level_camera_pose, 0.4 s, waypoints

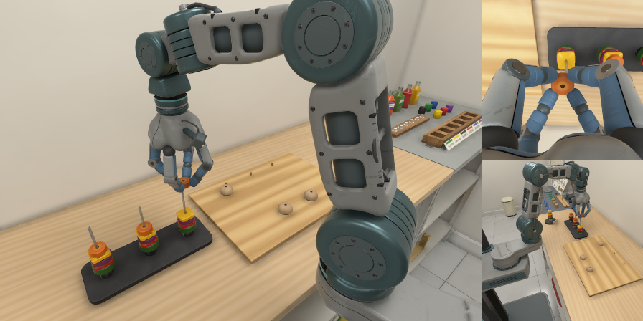R -129 343 489, 0 100 0, -99 0 14, 25, tips 0 -22 156, 22 0 156, 0 22 156, -22 0 156. Base. Camera 516, 0 52 86, 100 1 0
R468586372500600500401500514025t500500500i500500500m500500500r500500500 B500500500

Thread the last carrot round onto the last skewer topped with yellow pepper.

R467586371500600500401500514010t500510495i484499493m500485493r516499492
